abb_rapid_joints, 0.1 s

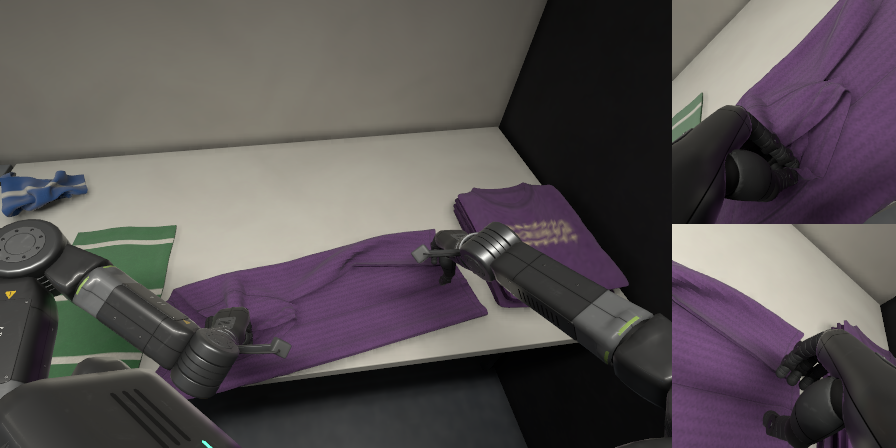R joints -35 128 36 101 92 -39 36, 578 -300 888, -1 0 -100, 98 17 -1, 37, tips 15 21 124, 21 73 125, 4 73 125, -12 74 121, -27 75 109. L joints 110 25 -102 138 60 -102 127, 384 77 832, 2 1 -100, -96 -26 -2, 0, tips 14 -41 125, 22 -52 126, 3 -51 125, -13 -47 122, -27 -49 109. Torso joints 171. Base. Camera 112 -145 1525, 66 10 -75, 14 -99 0
T_ROB_R: MoveAbsJ [-35.3,128.5,36.5,101.0,91.6,-38.7,36.2], vmax, fine, tool0;
T_ROB_R: g_MoveTo 37.0;
T_ROB_R: Set_thumb [15.0,20.9,123.9];
T_ROB_R: Set_index [21.0,73.1,125.4];
T_ROB_R: Set_middle [3.8,72.8,125.0];
T_ROB_R: Set_ring [-12.1,73.9,121.4];
T_ROB_R: Set_little [-27.2,75.4,109.2];
T_ROB_L: MoveAbsJ [110.3,25.3,-102.3,137.7,59.8,-101.6,126.8], vmax, fine, tool0;
T_ROB_L: g_MoveTo 0.0;
T_ROB_L: Set_thumb [14.3,-41.1,124.8];
T_ROB_L: Set_index [21.7,-51.6,126.1];
T_ROB_L: Set_middle [2.8,-50.6,125.4];
T_ROB_L: Set_ring [-12.9,-47.1,121.8];
T_ROB_L: Set_little [-27.1,-49.1,109.5];
Set_torso [170.6];
Set_base [0.0,0.0,0.0];

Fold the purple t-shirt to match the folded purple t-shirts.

T_ROB_R: MoveAbsJ [-40.6,131.4,39.0,93.5,95.9,-36.1,29.9], vmax, fine, tool0;
T_ROB_R: g_MoveTo 37.3;
T_ROB_R: Set_thumb [15.1,20.7,124.0];
T_ROB_R: Set_index [21.0,72.9,126.1];
T_ROB_R: Set_ring [-12.1,73.8,121.4];
T_ROB_R: Set_little [-27.1,75.2,109.2];
T_ROB_L: Set_thumb [19.7,-78.0,104.8];
T_ROB_L: Set_index [18.6,-28.7,115.0];
T_ROB_L: Set_middle [4.7,-40.4,120.0];
